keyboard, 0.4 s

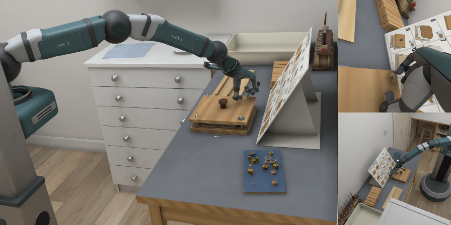R 207 652 1377, 6 99 -9, 87 -1 49, 26, tips 17 18 106, 16 75 107, 6 44 74. Base. Camera 711, -5 44 90, 99 12 0

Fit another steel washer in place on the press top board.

> a6 r7 s1 x1
